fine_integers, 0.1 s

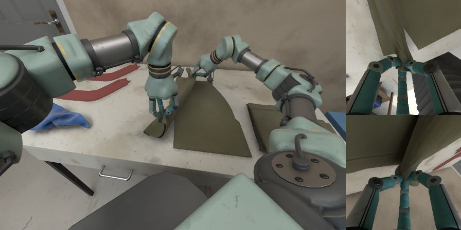R 604 -561 863, 66 10 -74, 62 48 62, 3, tips 0 -9 146, 15 7 146, -1 4 146. L 396 -229 915, 1 0 -100, -70 -72 -1, 4, tips 0 9 146, 11 -4 146, -7 -7 146. Base. Head -35 45. Camera 87 -56 1262, 58 -40 -71, -57 -82 -1
60416,-56093,86289,12324,21732,5888,317,0,-867,14564,1453,685,14552,-78,395,14597,39623,-22899,91521,-29062,11773,-47,407,0,853,14573,1107,-398,14563,-699,-690,14586,0,0,0,-6101,7851

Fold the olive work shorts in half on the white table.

60602,-55908,86325,12322,21746,5833,2982,0,1652,12848,-1663,-951,12120,2848,-1658,11586,39829,-22655,91510,-29096,11790,-28,2893,0,-1734,12827,-2153,1211,11959,2262,1369,11863,-391,-403,-14,-6105,7847
